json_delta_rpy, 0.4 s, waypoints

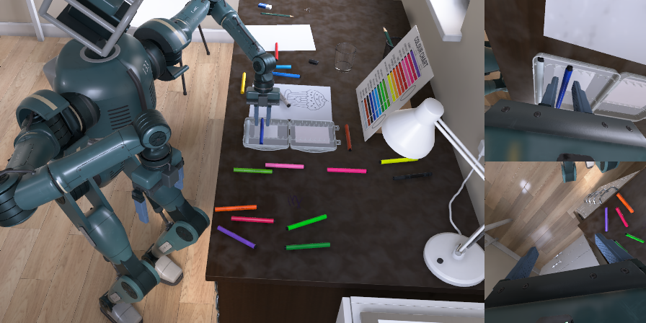R 400 -221 1064, -1 -1 -100, 0 100 -1, 110. L 273 426 782, 13 -21 -97, 87 50 1, 27. Base. Camera 972 -772 1937, -39 60 -70, 83 55 1

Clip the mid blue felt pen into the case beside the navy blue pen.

{"left": {"position": {"x": -1.3, "y": 5.0, "z": 17.0}, "rotation": {"roll": 0.1, "pitch": 0.2, "yaw": 1.5}}}
